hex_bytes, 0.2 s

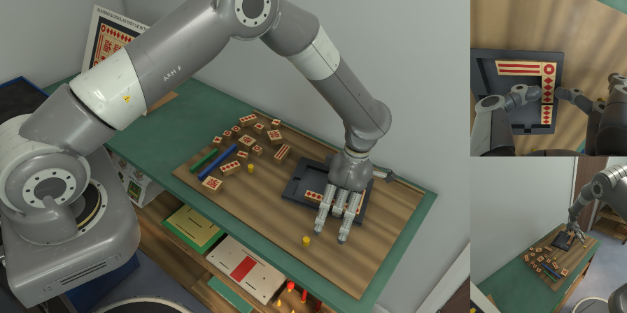R 279 763 624, -2 100 -4, -44 -5 -90, 21, tips 0 -24 158, 30 113 166, 0 21 160, -30 113 166. Camera 805, 0 68 73, 100 0 0

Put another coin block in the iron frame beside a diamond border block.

80280579B800800800DB58008008008008367D280080D80080083F7C9
